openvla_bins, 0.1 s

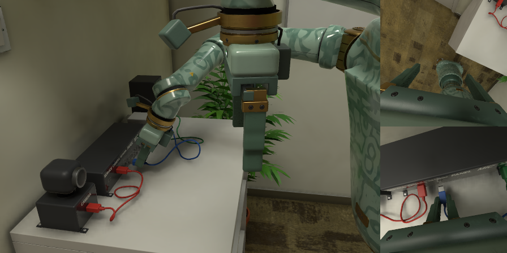R -127 88 902, -40 79 46, 22 -40 89, 15. L 70 13 434, 4 91 41, 2 -41 91, 110. Base. Camera 1280, -4 -91 -41

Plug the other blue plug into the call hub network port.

126 128 128 128 128 128 0 128 128 128 128 128 128 255 128 128 128
